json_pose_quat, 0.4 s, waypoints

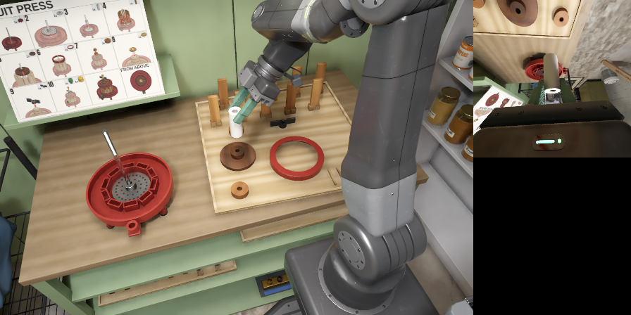R 457 157 274, -6 64 -77, -100 -9 0, 30. Base. Camera -163 300 833, 64 -14 -75, -27 -96 -5
{"arm": {"position": [0.457, 0.157, 0.274], "rotation": [0.229, -0.693, 0.636, 0.251], "gripper": 0.030}, "base": [0.000, 0.000, 0.000]}

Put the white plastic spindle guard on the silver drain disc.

{"arm": {"position": [0.471, 0.293, 0.332], "rotation": [0.225, -0.706, 0.620, 0.258], "gripper": 0.000}}
